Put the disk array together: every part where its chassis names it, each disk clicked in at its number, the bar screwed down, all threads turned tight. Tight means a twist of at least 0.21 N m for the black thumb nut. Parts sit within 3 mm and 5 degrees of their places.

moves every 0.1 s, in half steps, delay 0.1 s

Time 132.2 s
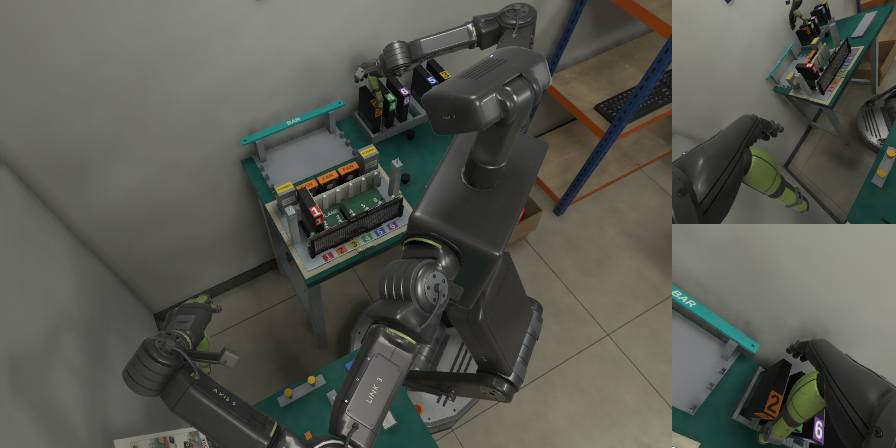C558 R524747521499600500453500588096t515482620i521612621m504613622r488613618l472608600e612682502 L438714318500600501501501400096t515512623i521394624m504394625r487393622l472396602e497690261

R504500508
hold
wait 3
R501498498
hold
R501498498
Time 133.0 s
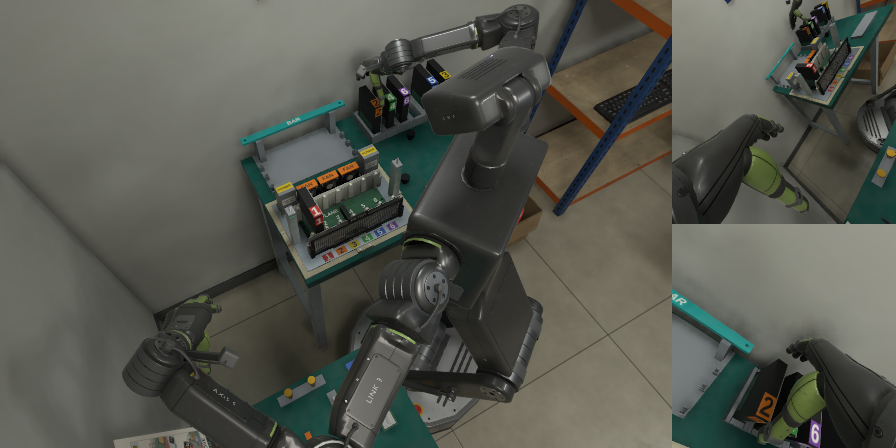C558 R525748522499600500453500588096t515482620i521612621m504613622r488613618l472608600e612683502 L438714318500600501501501400096t515512623i521394624m504394625r487393622l472396602e497690261

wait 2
R501514498
R502528497t500504503i500493504m500494503r500495503l500493505
R504534498t500505503
R502528501t500506503i500494503m500494502r500495503
R502518501t500507503i500498501m500495501r500495501l500495502
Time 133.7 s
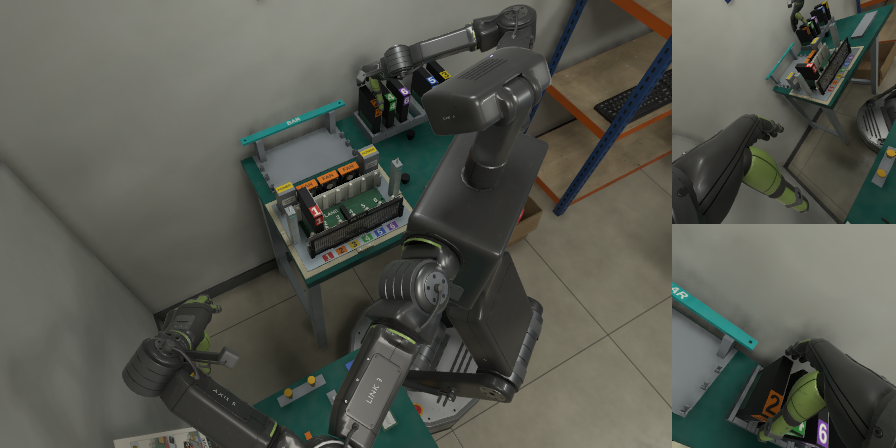C558 R525753521499600500453500588096t515484622i521607624m504608625r488609620l473601604e611683502 L438714318500600501501501400096t515512623i521394624m504394625r487393622l472396602e497690261

Ri500501500m500495501r500494501l500495502
Rt499500500m500495500r500495500l499495502
Rt500508502i500494502m500498500r500496500l499506498
Rt500525505i500485505m500493501
Rt501543503i500476505m500488501
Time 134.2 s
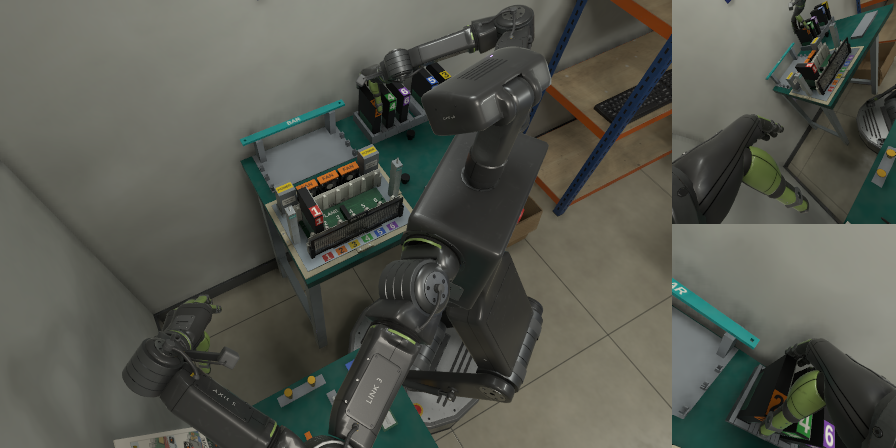C558 R524755522499600500453499588096t515489623i521607624m504604625r488601622l473594607e610683502 L438714318500600501501501400096t515512623i521394624m504394625r487393622l472396602e497690261

Rt501546502i499475505m500487501
Rt502547501i499473505m500484500r500497500l500501500
R502498501i499472505m500483500
R502480501t502544501r500498500
R502458501m500482501
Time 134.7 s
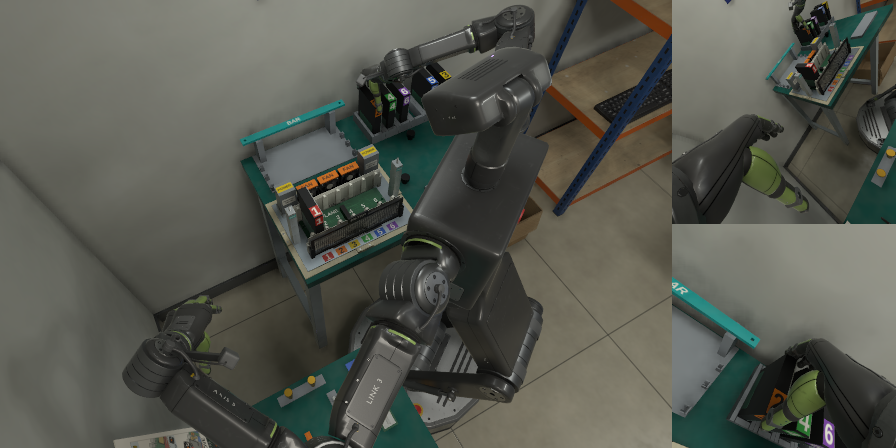C558 R525754521500600499453500588096t515493624i521607624m504605625r488598622l473598605e611683502 L438714318500600501501501400096t515512623i521394624m504394625r487393622l472396602e497691261

R498436499
R498422492
R491410470
R483406447
R472414420
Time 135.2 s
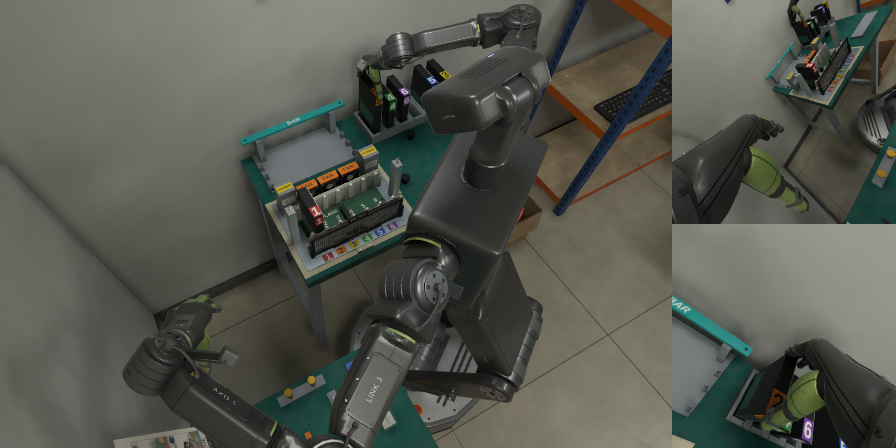C558 R523737518499600500453500588096t516492624i521607624m503605625r488598622l472598605e611681502 L439714319500600500501500400096t515512623i521394624m504394625r487393622l472396602e497691261

R464428400
R460444388e423452511
R459456383t500544501i500471505m501482501e411444507
R460466381499500502500e396444497
R458472380e387448491
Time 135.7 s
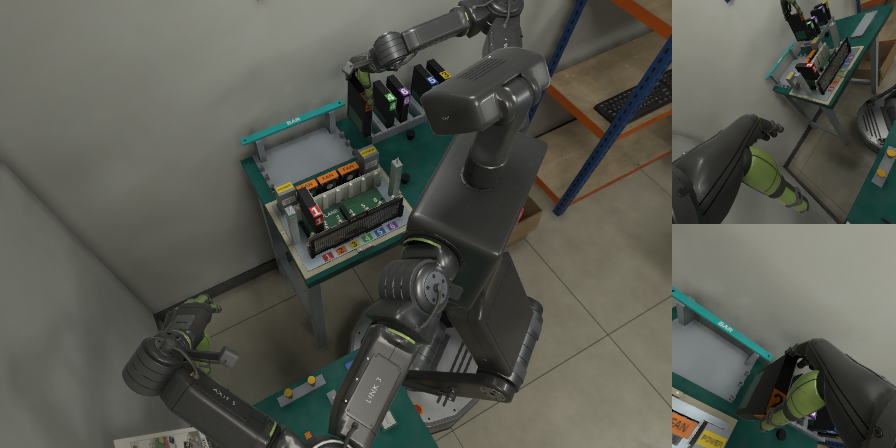C558 R513722490499600500453500588096t516492624i521607624m504605625r488598622l472598605e591669504 L438714319501600500501500400096t515512623i521394624m504394625r487393622l472396602e497691261

R459480378e376450479
R459486378e371452466
R458492380499500502500e370458453
R458496380e371468441
R461504379e372478428
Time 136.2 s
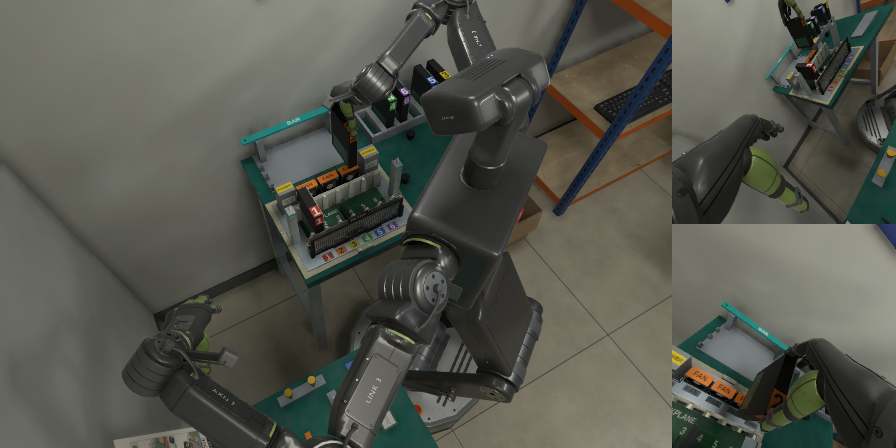C558 R501719458498600500454499589096t515492624i521606624m504605625r488598622l472598605e556657493 L438714318501600500501500400096t515512623i521394624m504394625r487393622l472396602e497691261

R461512382e380484417
R464520389499498502500e397476406
R468528401e414486410
R480534433499500502500e438504434
R491534463
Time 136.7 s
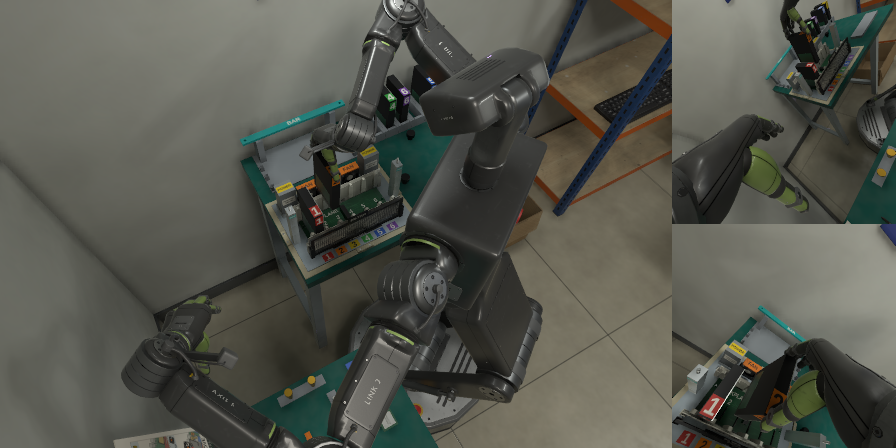C558 R491724431497600500453499588096t515492624i521606624m504605625r488598622l472598605e534653475 L438714318500600501501501400096t515512623i521394624m504394625r487393622l472396602e497691261

R499520487
hold
hold
Rt502543501
hold
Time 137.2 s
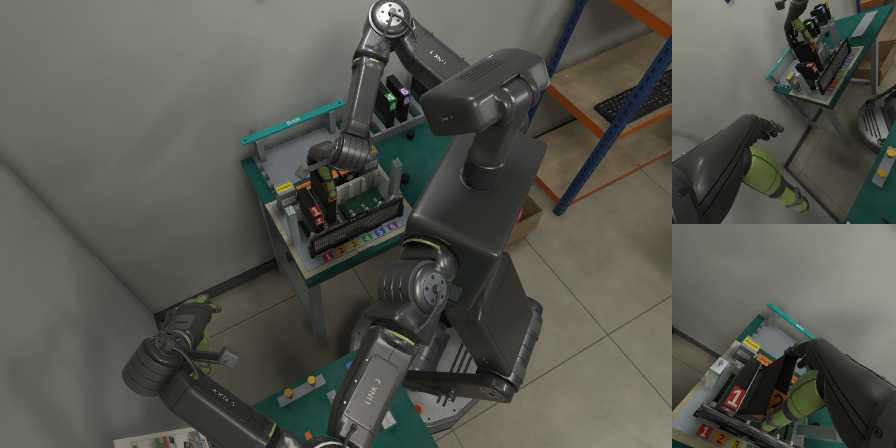C558 R490730426497600499454499589096t515492624i521606624m504605625r488598622l472598605e528656470 L438714319500600500501500400096t515512623i521394624m504394625r487393622l472396602e497691261

hold
hold
R502494504
hold
hold
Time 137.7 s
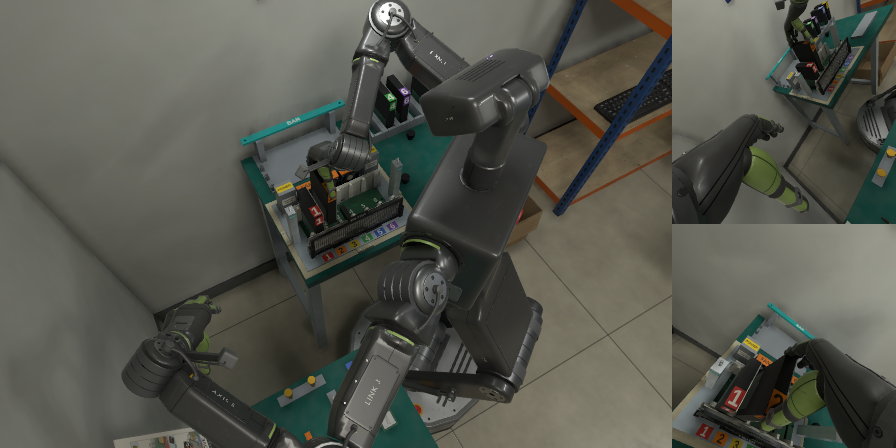C558 R490730426497600499453499588096t515492624i521606624m504605625r488598622l472598605e528656470 L438714318501600501501501400096t515512623i521394624m504394625r487393622l472396602e497691261

hold
R507496500
R509498501
R508506503
R504514501498500499500
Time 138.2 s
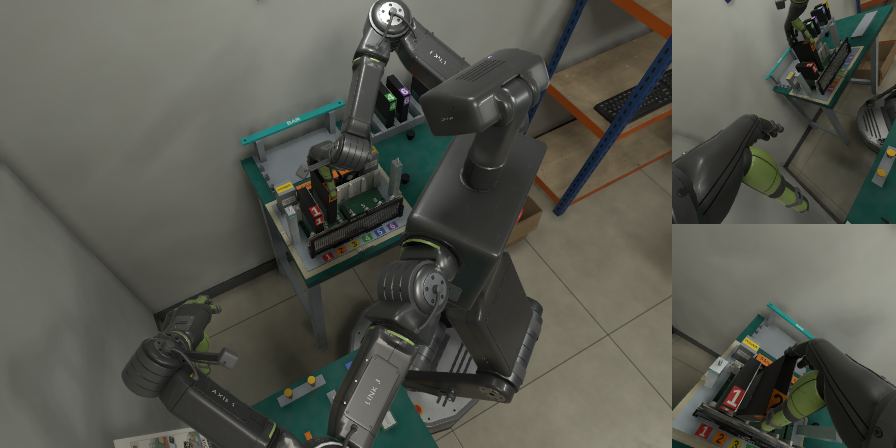C558 R490730426497600499453499589096t515492624i521606624m504605625r488598622l472598605e528656470 L438714318501600501501501400096t515512623i521394624m504394625r487393622l472396602e497691261

R503522499
R502528501
R501538498
R501544498501500498500
R501546498
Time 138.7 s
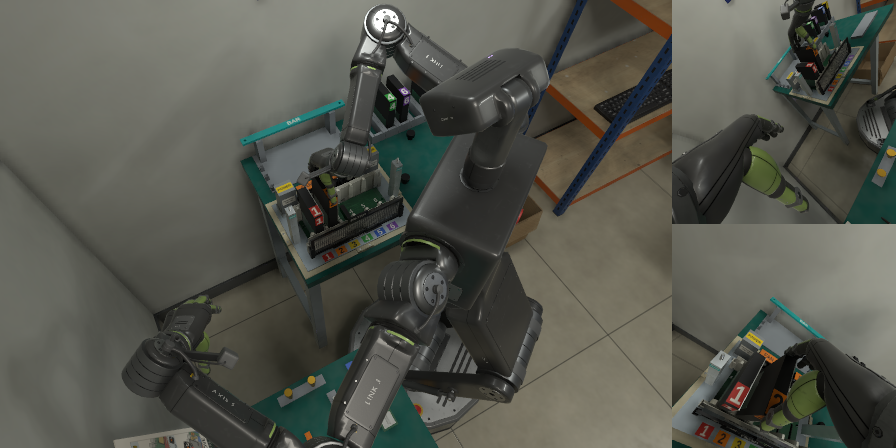C558 R490738426498600499453500589096t515492624i521606624m504605625r488598622l472598605e526661470 L438714318500600501501501400096t515512623i521394624m504394625r487393622l472396602e497691261

R501542498
R503532499
R504520501
R503508502
hold
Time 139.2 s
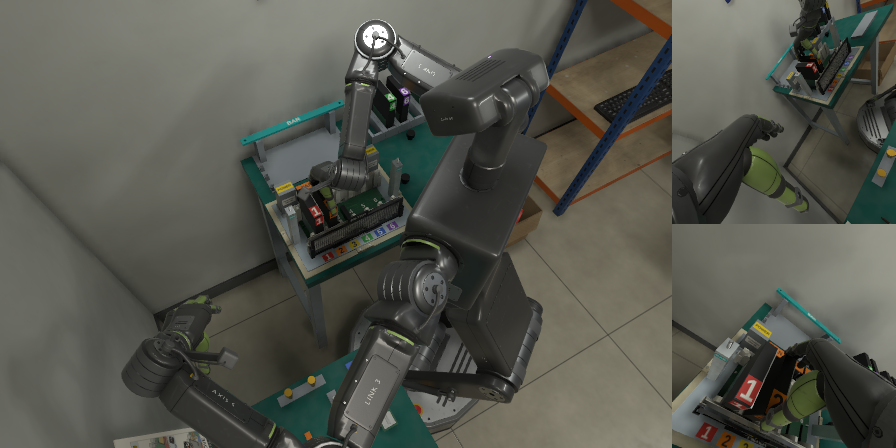C558 R490750426499600499453500589096t516492624i521606624m504605625r488598622l472598605e522668468 L438714318501600501501501400096t515512623i521394624m504394625r487393622l472396602e497691261

hold
R503502499
R503510499
R504516501
R504522501
R506526502
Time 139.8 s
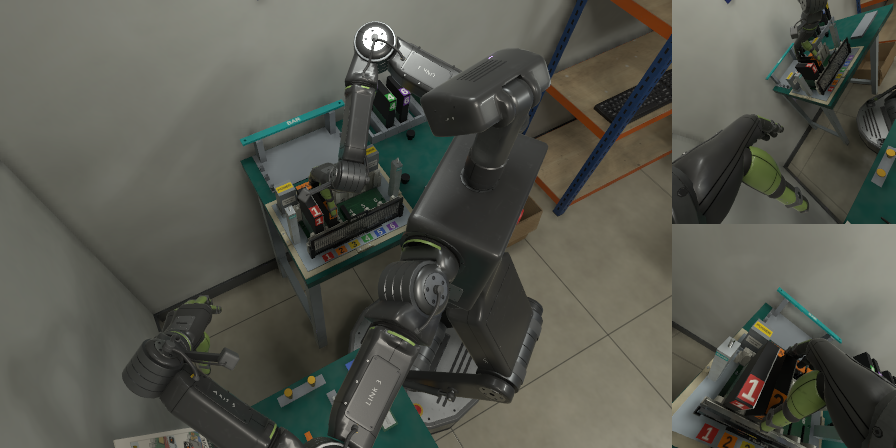C558 R490750425497600500453499588096t515491624i521606624m504604625r488598622l472598605e522669468 L439714318500600501501501400096t515512623i521394624m504394625r487393622l472396602e497691261

R506528502t501547501i499474505m500485501
R508530503
R507530504
hold
hold
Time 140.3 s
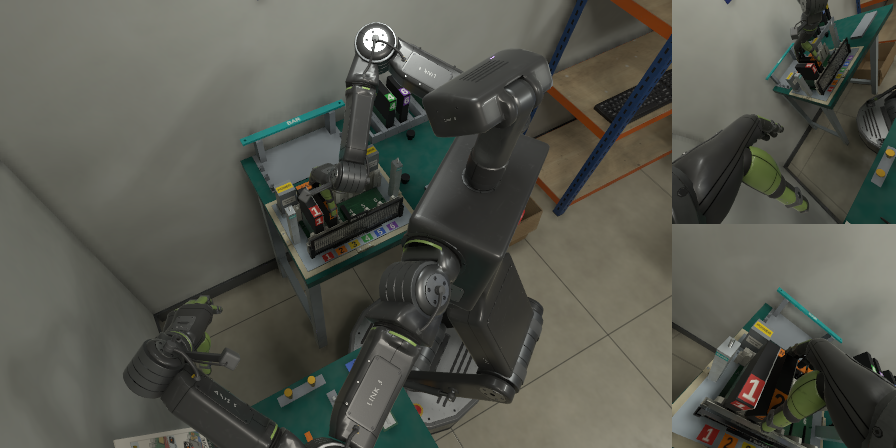C558 R490751426497600500454499589096t514492624i521607624m504605625r488598622l472598605e522669468 L439714318500600501501501400096t515512623i521394624m504394625r487393622l472396602e497690261

hold
R506516502
R506506502t502535503i500480505m500488501
R504506501t500511502i500493502m500496500
R504506501t500498500i500501500m500501500r500501500l500501500
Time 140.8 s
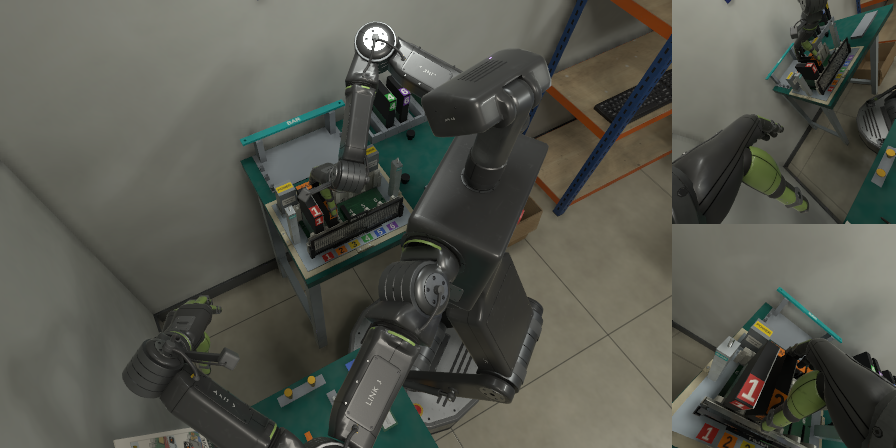C558 R490750426498600499454500589096t514492624i521607624m504605625r488598622l472598605e522669468 L438714318501600501501501400096t515512623i521394624m504394625r487393622l472396602e497691261

Rt500497499i500503498m500503499r500504500l500503499
Rt500496498i500505497m500505498r500506500l500504498
Rt500491495i500507495m500507496r500514497l500507496
Rt501492496i500505497m500504498
Rt501495498i500499500r500507497l500505497
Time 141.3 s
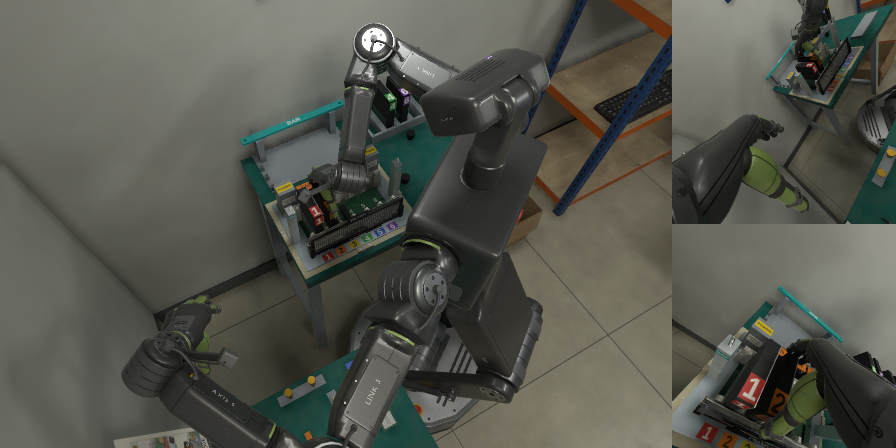C558 R490751426499600499453500588096t515482620i521615619m504613621r488611619l472605602e522669468 L438714318501600501501501400096t515512623i521394624m504394625r487393622l472396602e497691261

R503496502i500497502l500504497
R503482502
R502466501t500501500l499503498
R502460501l499503498
R504464501l499503498
